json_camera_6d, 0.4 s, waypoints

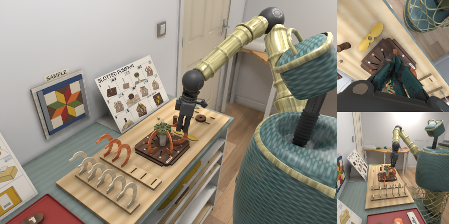R 62 69 1118, -15 82 55, -9 54 -84, 3. Camera 803, 2 -84 -54
{"arm": {"position": [0.062, 0.069, 1.118], "rotation": [0.985, 0.175, 0.007, -0.090, 0.538, -0.838], "gripper": 0.003}}

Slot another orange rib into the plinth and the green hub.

{"arm": {"position": [0.053, 0.075, 1.122], "rotation": [0.994, 0.099, -0.045, -0.092, 0.540, -0.837], "gripper": 0.000}}
